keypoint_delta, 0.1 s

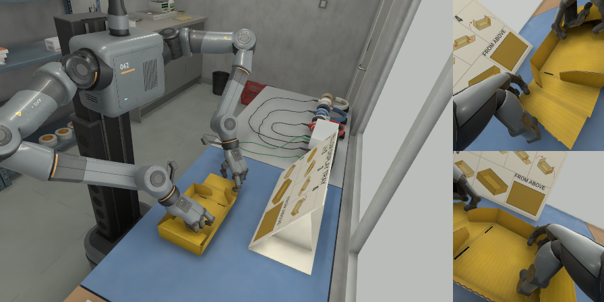R -31 691 602, 11 96 26, 90 1 -43, 35, tips 17 11 111, 27 81 113, 6 44 75, -13 40 67. L 83 686 795, -6 100 7, -60 -9 80, 33, tips 18 -13 111, 27 -81 113, 6 -44 75, -13 -40 67. Camera 1541, 6 56 82, 100 -10 0

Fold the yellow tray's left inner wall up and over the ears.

R500500500496501502504501498t500500500i500501499m500500500r500500501 L506493512483499490501499495t499501500i500499500m500500500r500500500
